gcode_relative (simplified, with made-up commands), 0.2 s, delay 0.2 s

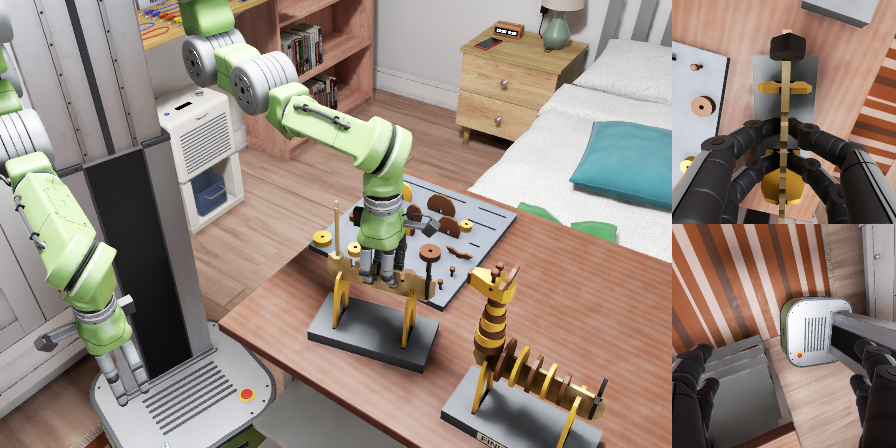R 393 -193 91, -23 0 -97, -97 1 23, 126, tips 18 -74 147, 18 74 147, -18 74 147, -18 -74 147. L 590 229 156, 3 2 -100, 48 -88 0, 0, tips 18 7 146, 18 -8 146, -18 -8 145, -18 7 145. Base. Camera 1124 -289 855, -62 48 -62, 63 77 -3

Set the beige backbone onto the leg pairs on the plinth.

T2 G91 G1 X-4.6 Y-2.7 Z0.1 A0.0 B0.0 C0.0 S0.2
